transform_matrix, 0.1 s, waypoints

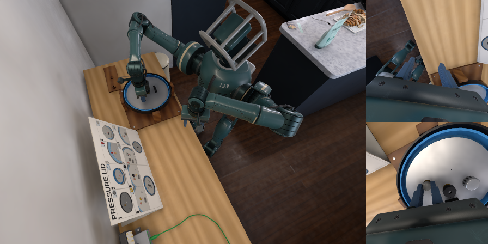R 399 -243 125, 2 0 -100, -57 -82 -1, 19. L 369 79 194, 0 0 -100, 58 -82 0, 60. Base. Camera 685 273 901, -37 -30 -88, -67 74 3
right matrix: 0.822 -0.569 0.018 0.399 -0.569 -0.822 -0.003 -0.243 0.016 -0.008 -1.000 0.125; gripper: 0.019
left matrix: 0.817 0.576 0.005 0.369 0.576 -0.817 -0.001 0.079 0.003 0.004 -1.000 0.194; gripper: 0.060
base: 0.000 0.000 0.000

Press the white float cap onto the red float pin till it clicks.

right matrix: 0.818 -0.576 0.002 0.399 -0.576 -0.818 0.001 -0.244 0.001 -0.002 -1.000 0.132; gripper: 0.008
left matrix: 0.825 0.566 0.000 0.372 0.566 -0.825 0.000 0.079 0.000 0.000 -1.000 0.194
